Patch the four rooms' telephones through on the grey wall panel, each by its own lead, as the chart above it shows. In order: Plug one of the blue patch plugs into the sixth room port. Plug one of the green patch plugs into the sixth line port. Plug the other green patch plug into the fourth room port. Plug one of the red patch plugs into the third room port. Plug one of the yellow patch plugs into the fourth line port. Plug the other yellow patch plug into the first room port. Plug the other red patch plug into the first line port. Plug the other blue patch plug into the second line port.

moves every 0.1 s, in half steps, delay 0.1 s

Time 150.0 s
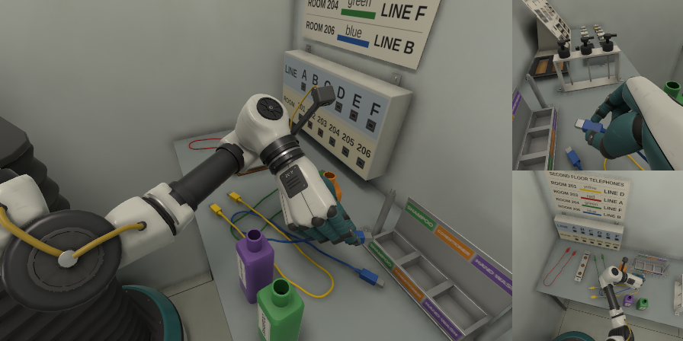C537 R531575316568572487493488401003t515534624i516558625m507545563r490542556l478542551e443560294

R449454581501474488500
R450478589510478497500
R459490598516480504500
R472494604517482508500
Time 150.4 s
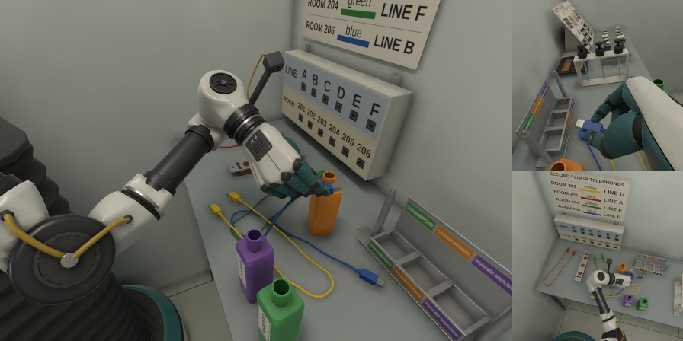C537 R521567333573568501510491401003t515534624i516558625m507545563r490542556l478542551e437566300

R488494605517482508500
R506494607517480508500
R529496596511482507500
R558504577503484508500
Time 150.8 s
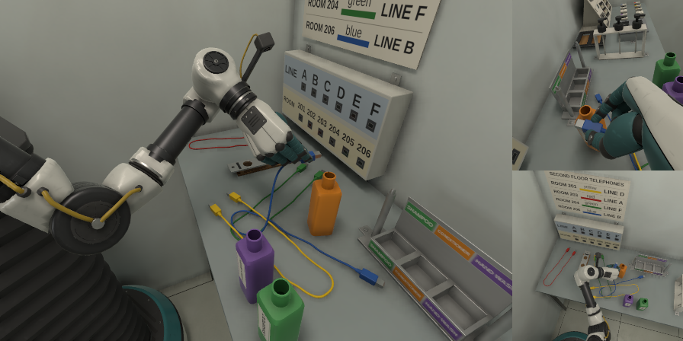C537 R521567358567572520524504403003t515534624i516558625m507545563r490542556l478542551e433568323

R570526556495486509500
R568558540490486515500
R557574527488488515500
R552570522490490513500
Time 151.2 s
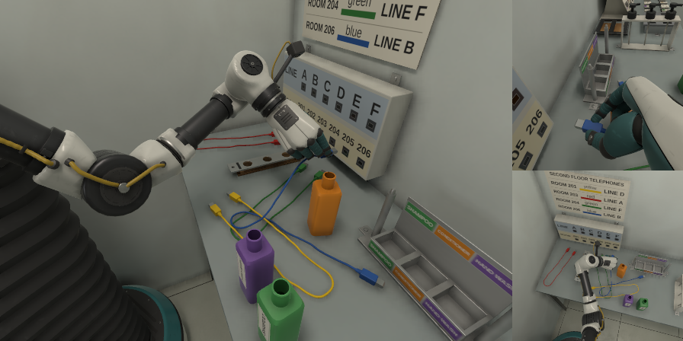C537 R535578368558579521533501406003t515534624i516558625m507545563r490542556l478542551e439562333

R550556520495492509500
R551534516502494504500
R549518512504496500500
R542508507504496498500
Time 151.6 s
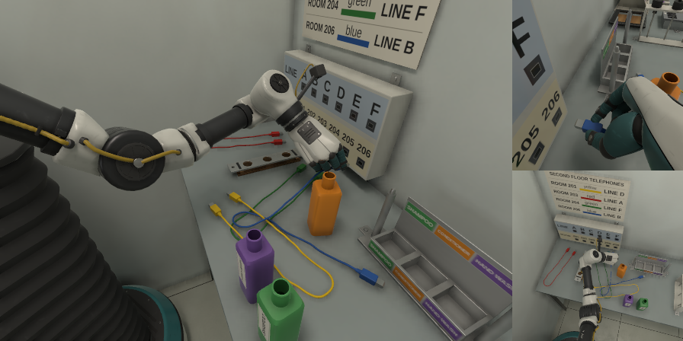C537 R544586372553582523537501407003t515534624i516558625m507545563r490542556l478542551e442557339

R528502503
R512498499
hold
R496496498
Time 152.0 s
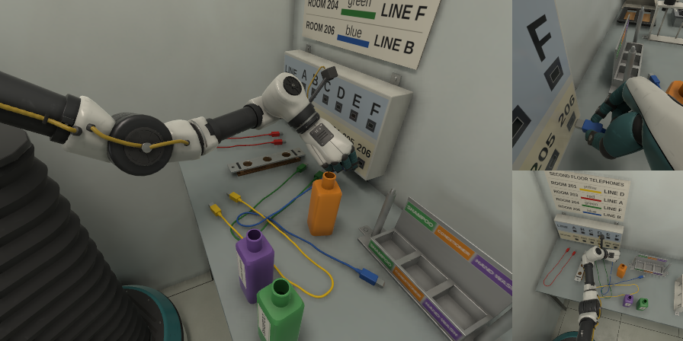C537 R550588373553581524539502408003t515534624i516558625m507545563r490542556l478542551e446552342

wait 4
R496496498
hold
hold
Rt507530487r500501500
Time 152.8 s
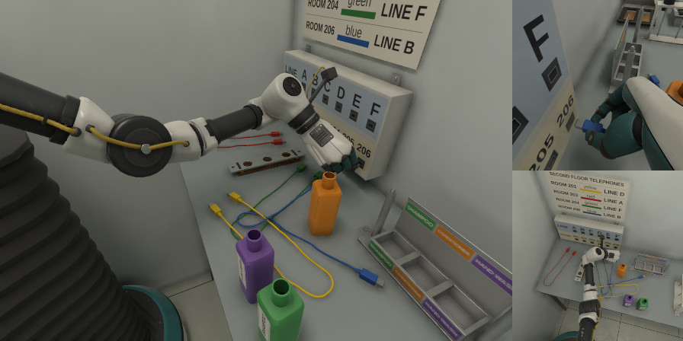C537 R550588373553581524539502408003t515534624i516558625m507545563r490542556l478542551e446553342

hold
R498496500
R500496502502498498500
R504494502502496498500
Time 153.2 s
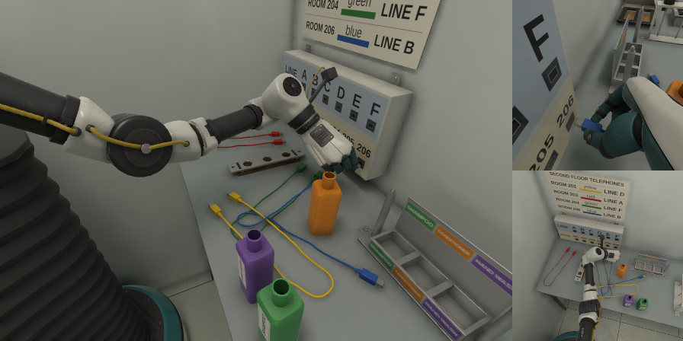C537 R550588373553581525539503408003t518534624i516558625m507545563r490543556l478542551e446553342

R504494502
R504494502t502530487
R504496502
R506496503
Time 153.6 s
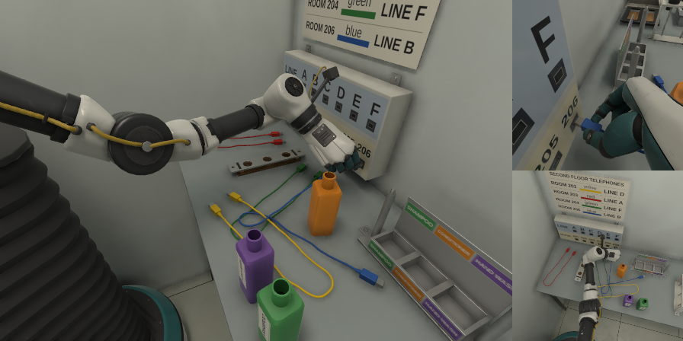C537 R551588374553581526540503409003t517534624i516558625m507545563r490543556l478542551e447551343

R506496503
R507494505
R498496500
hold
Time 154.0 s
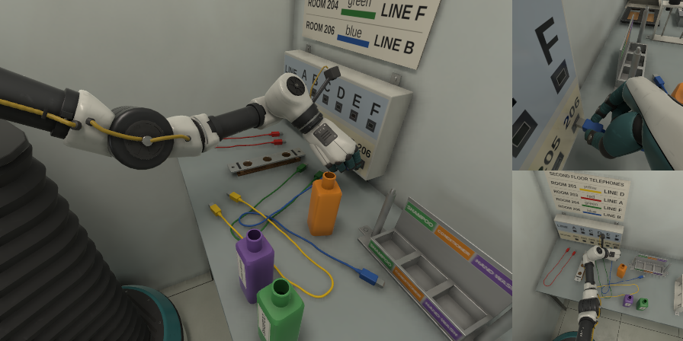C537 R551587374553581526540503408003t516534624i516558625m507545563r490543556l478542551e447551343

hold
hold
hold
hold
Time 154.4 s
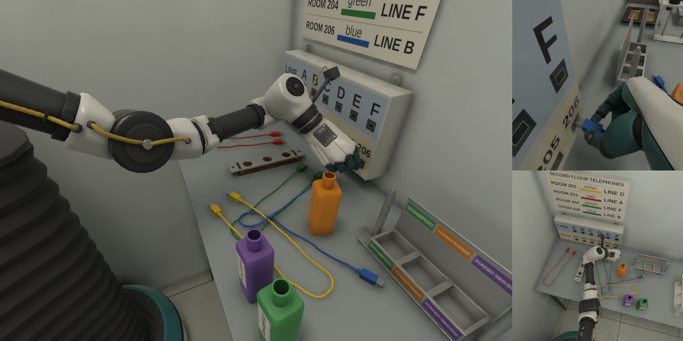C537 R551588374553581526540503408003t516534624i516558625m507545563r490543556l478542551e447551343

R494496499
R492496499
R488496497
R488494497
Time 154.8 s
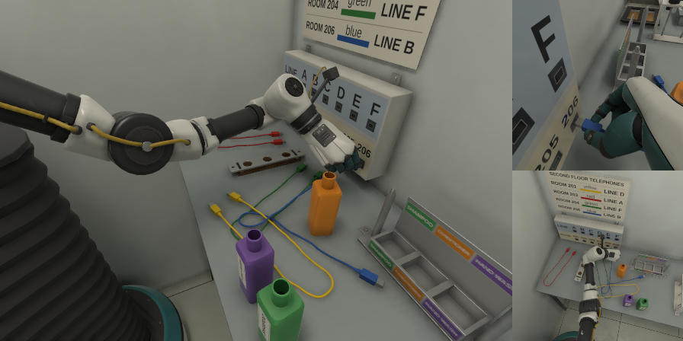C537 R551588374553581526540503409003t517534624i516558625m507545563r490543556l478542551e446552342

R490494497
hold
hold
hold
R498496500500496500500
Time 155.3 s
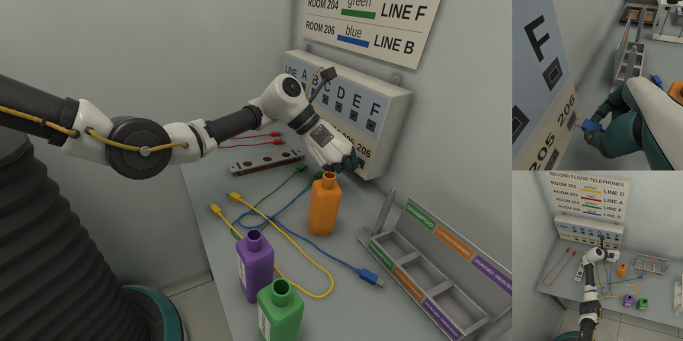C537 R550588373553581526540503409003t517534624i516558625m507545563r490543556l478542551e446553341

R500496500498492498500t502529487
R500496500496488498500
R500494500494488497500
R502494500496490498500
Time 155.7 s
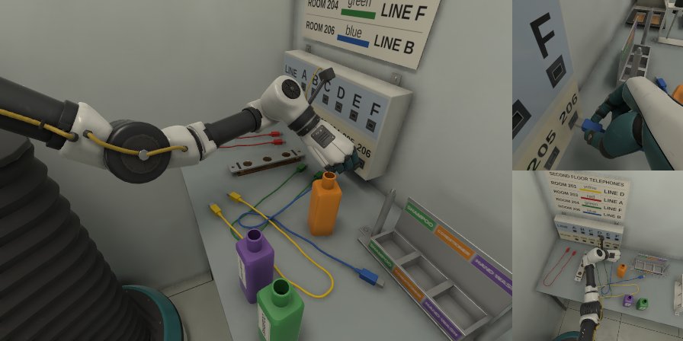C537 R550588374552581528546501411003t516534624i516558625m507545563r490543556l478542551e445554340

R504496500
R504496502
R504496502
R504496502
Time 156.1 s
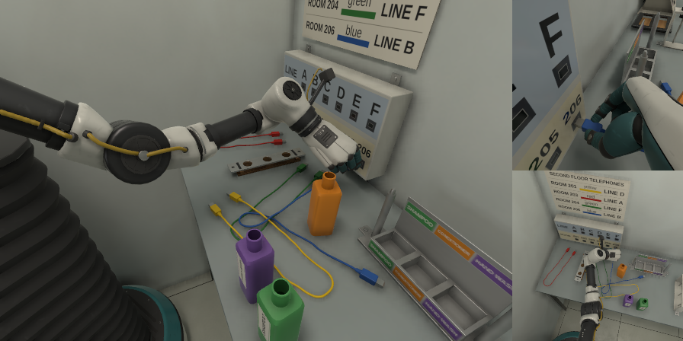C537 R551588374552580529549499413003t516534624i516558625m507545563r490543556l478542551e446554339

R504494502
R506494505
R507496505
R507498505
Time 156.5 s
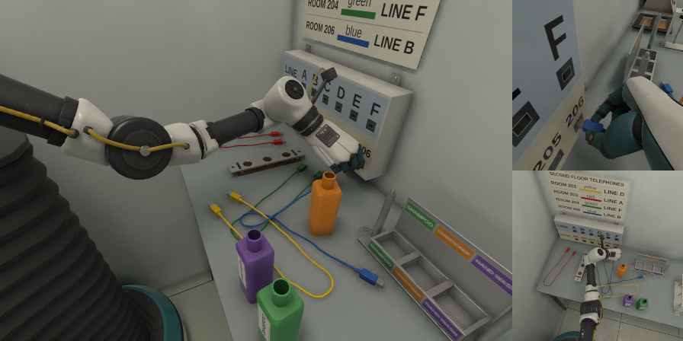C537 R553587374552581528549499413003t514534624i516559625m507545563r490543556l478542551e447552341

R507496507
R507496507
R498496502
R496498502
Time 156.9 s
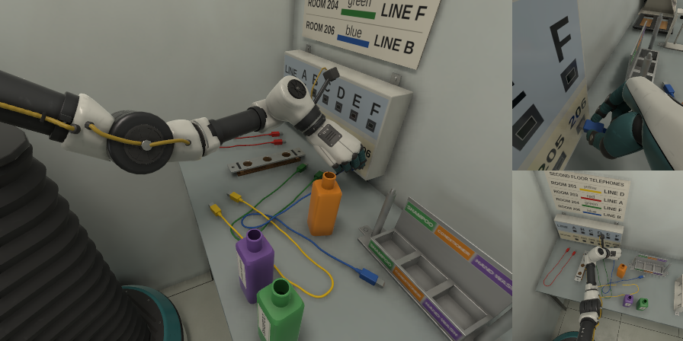C537 R553587374552580528549499413003t514534624i516559625m507545563r490543556l478542551e447551341

hold
hold
hold
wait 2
R503496506
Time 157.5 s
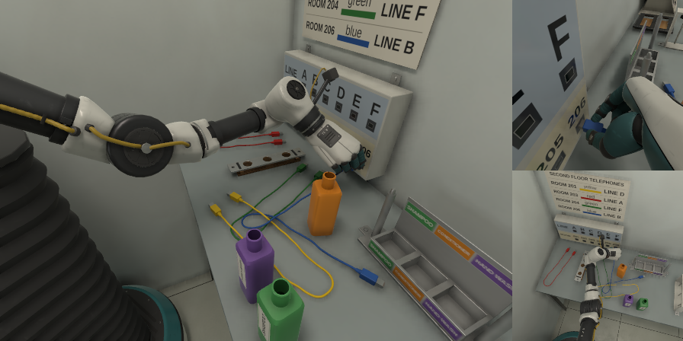C537 R553588374552580528549499413003t514534624i516559625m507545563r490543556l478542551e447552341

R507496509
R509496511t506528487i506470485
R509496511
R509498513
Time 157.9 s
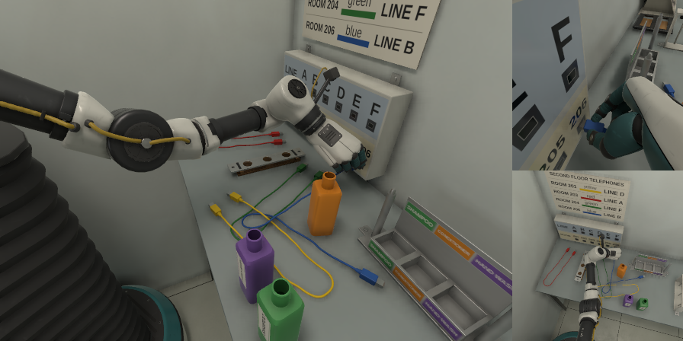C537 R554587375552581528548499412002t513535623i516559625m507545563r490543556l478542551e447550342

R511498513
R513498513
Rt505528488
R513498512
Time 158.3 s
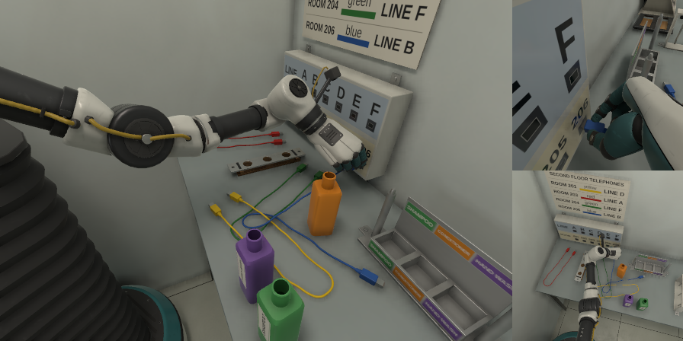C537 R554587375552581528548499412002t513535623i516559625m507545563r490543556l478542551e448549344

hold
R515498510
hold
R515498510
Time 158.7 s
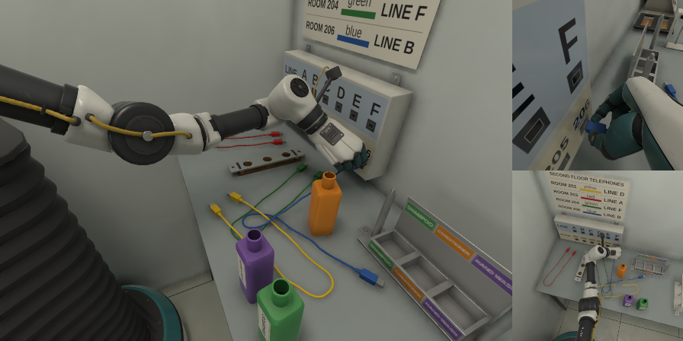C537 R555587375552581528548500412002t511535623i516559625m507545563r490543556l478542551e448548344

hold
hold
R513498508
hold
